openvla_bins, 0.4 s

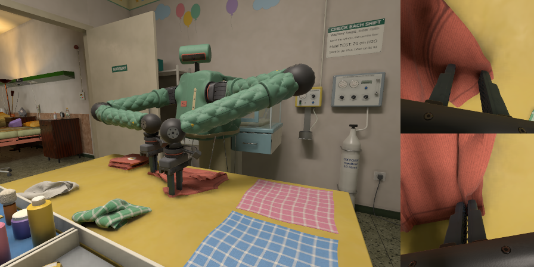R -210 162 919, 2 99 16, -50 15 -85, 4. L -88 197 721, 2 99 16, -50 15 -86, 34. Base. Camera 1143, -2 -99 -16

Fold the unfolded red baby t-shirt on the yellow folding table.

128 128 128 128 128 128 12 128 132 129 129 128 128 58 128 128 128
